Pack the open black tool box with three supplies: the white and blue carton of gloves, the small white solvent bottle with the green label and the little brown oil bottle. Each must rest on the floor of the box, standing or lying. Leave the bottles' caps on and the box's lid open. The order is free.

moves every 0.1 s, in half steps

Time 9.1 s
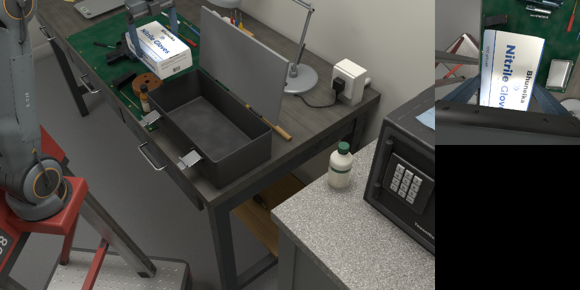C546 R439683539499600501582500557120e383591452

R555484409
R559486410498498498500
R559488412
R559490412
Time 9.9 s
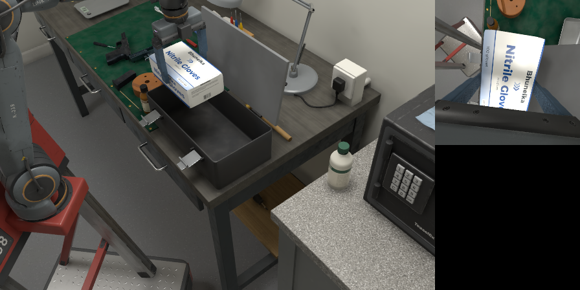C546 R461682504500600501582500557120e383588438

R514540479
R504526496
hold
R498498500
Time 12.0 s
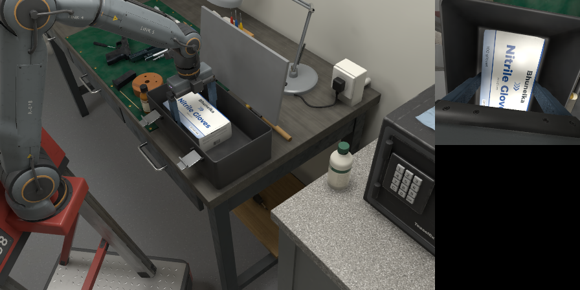C546 R464724500500600500582500557120e396593448

R500504500
hold
hold
R500506500500500498510
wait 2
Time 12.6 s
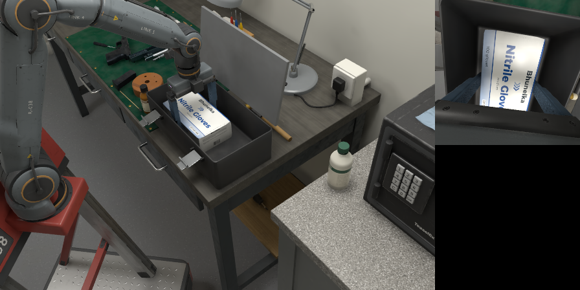C546 R464724500500600500582500558120e396593448

hold
hold
hold
R500474500
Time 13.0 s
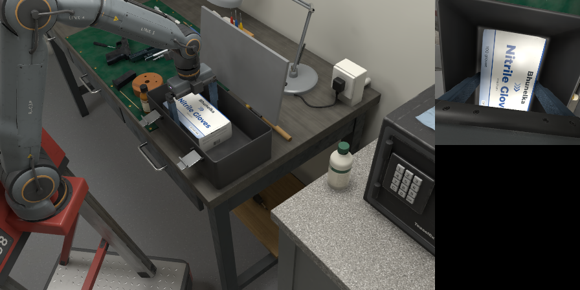C546 R464725500500600500582500558128e396593448

R500446500
R498422502
R493410505
R480404514
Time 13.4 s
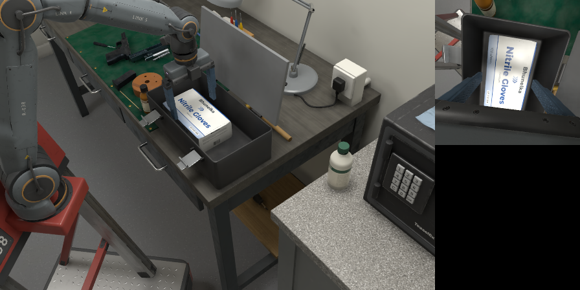C546 R464713501501600500582500557128e390590443

R465412527500500502493
R448432541
R433454549500500500489
R420474552
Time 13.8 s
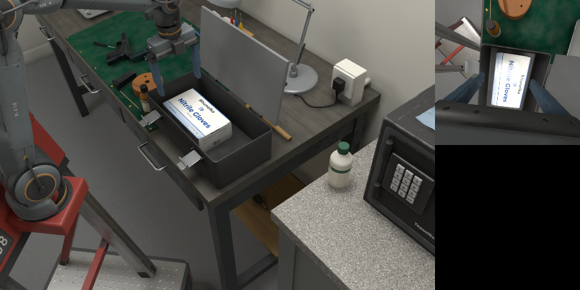C546 R453695509501600500582500557117e381588440

R413488549500500502497
R411500549
R411508547500500502496
R415520542
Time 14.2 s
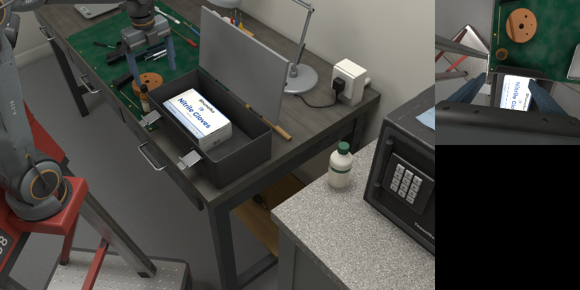C546 R434694519500600499582500557110e376587440

R426530537
R451538523
R479540510502500500500
R494526503
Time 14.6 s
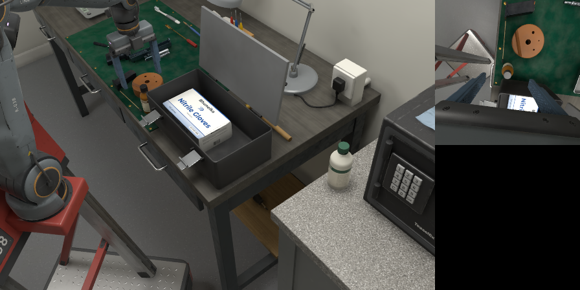C546 R423701525500600499582500557110e375587442

hold
hold
hold
hold
R500520500
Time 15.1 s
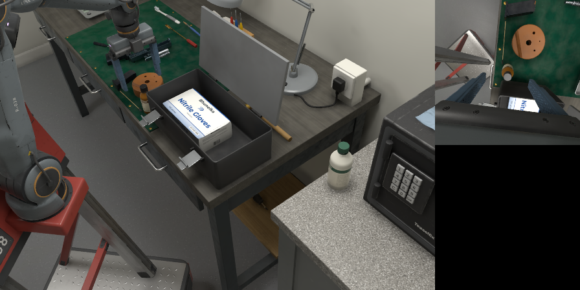C546 R422703525500600500582500557110e375587442

R498540500
R498558500
R496566502
R498564502
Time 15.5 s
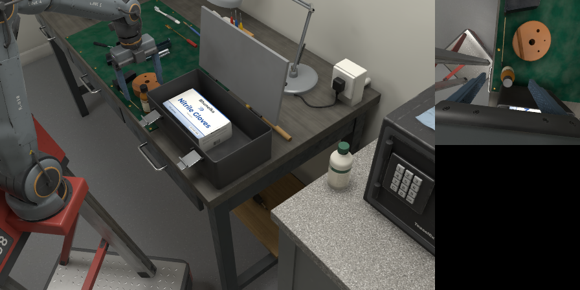C546 R422714525500600500582500557110e378588447

R500554500
R500542498
R500534500
R500518500
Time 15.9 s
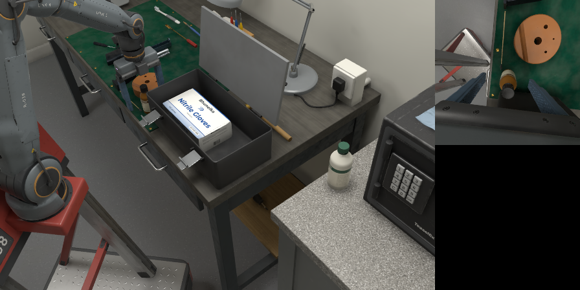C546 R422724525500600500582500557110e380590452

hold
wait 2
R500500500500500500460
R500500500500500500460
R500500500500500500460
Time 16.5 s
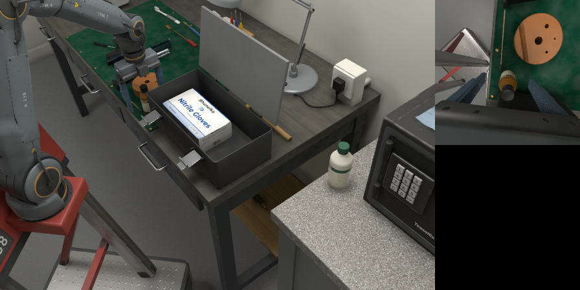C546 R422725525500600500582500557110e381590452

hold
hold
R500500500500500500460
R500500500500500500462
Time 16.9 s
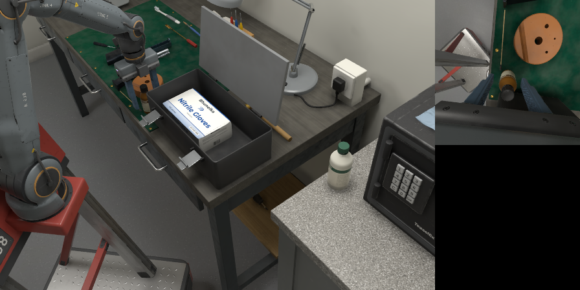C546 R422725525500600500582500557070e381590452

hold
hold
hold
hold
